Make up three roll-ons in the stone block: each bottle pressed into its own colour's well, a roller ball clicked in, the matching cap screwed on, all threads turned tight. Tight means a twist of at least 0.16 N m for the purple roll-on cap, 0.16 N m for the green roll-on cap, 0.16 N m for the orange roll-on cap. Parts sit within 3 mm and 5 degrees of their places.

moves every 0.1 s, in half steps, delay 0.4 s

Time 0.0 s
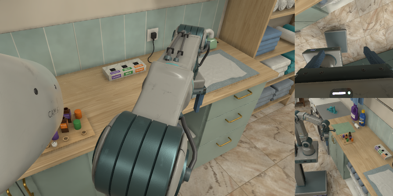C540 R530619372500600500598500520110e504558289

hold
B500500498
B498500491
B496500481
B494500470
B493500461
R502500499 B492500452
B490501444
B488501437
B487501431
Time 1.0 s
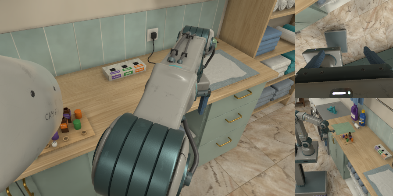C540 R535619369500600500599500515110e505558287

B486501426
B485501420
B484501415
B484501412
R502500499 B483502410
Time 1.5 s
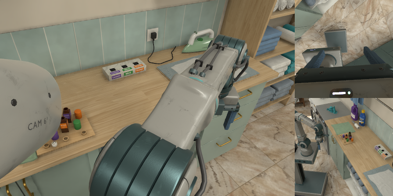C540 R553619355500600500600500494110e505558281

B483502410
B483502410
B484502413
B484502415
B485502420
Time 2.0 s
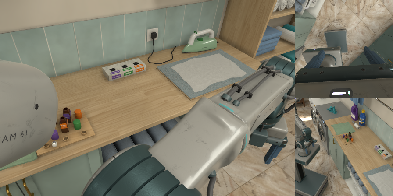C540 R569619333500600500595500468110e505558274

B486501424
B487501430
R499500503 B488501436
B489501443
B491501451
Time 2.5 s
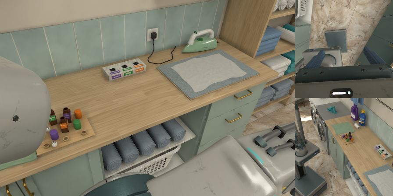C540 R581619303500600500581500441110e501558266

B493501460
B495501469
R501500502 B496501479
B498501488
B501501498
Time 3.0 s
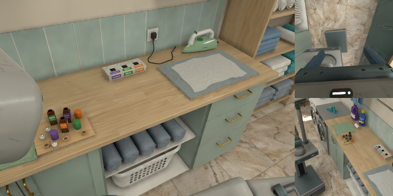C540 R583619279500600500565500424110e497558261

B509501507
B519501517
B530501525
B540502531
R501500504 B549502537
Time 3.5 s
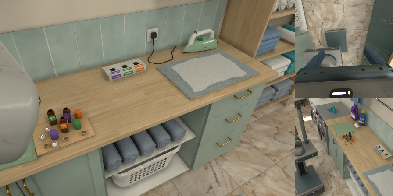C540 R583619274500600500561500421110e497558261

B557502545
B563503551
B568504558
B572504562
B574504562
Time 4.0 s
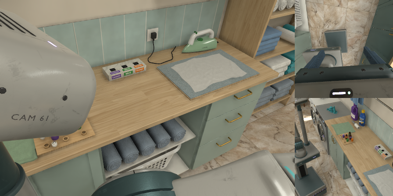C540 R594619296500600500570500429110e512558275

B574504564
B573504564
B570504561
B566504557
B560503553
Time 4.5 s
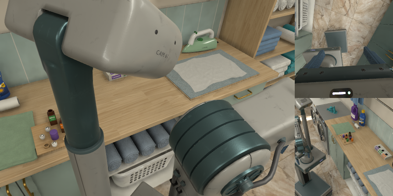C540 R610619341500600500583500445110e534558303

B553503545
B545502538
B536502530
B526501519
B515501510
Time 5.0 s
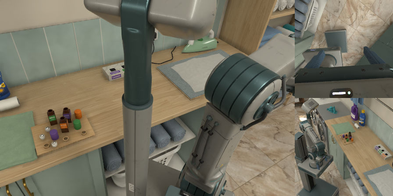C540 R615619382500600500592500461110e547558327

R501500496 B505501503
B502501508
B503501520
B507501535
B510501546
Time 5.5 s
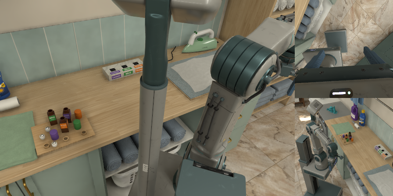C540 R615619405500600500596500471110e552558344

R498500501 B513501554
B515501561
B517502568
B518502574
B519502579
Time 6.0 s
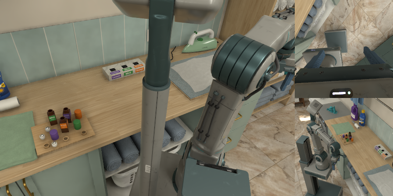C540 R610619413500600500598500480110e553558347

B520502580
B520502583
R498500501 B520502583
B519502582
B518502579
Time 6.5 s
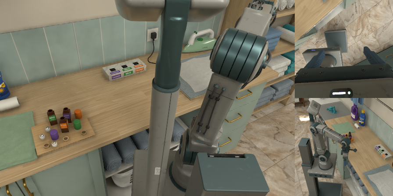C540 R591619435500600500600500506110e553558357

B517502573
B515502566
B513502557
B511502548
R502500499 B509501538
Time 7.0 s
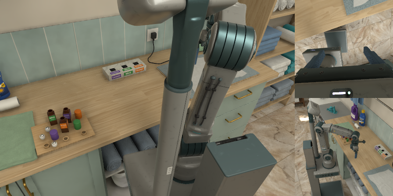C540 R567619451500600500595500532110e551558365

B506501527
B502501515
R504498499
hold
hold
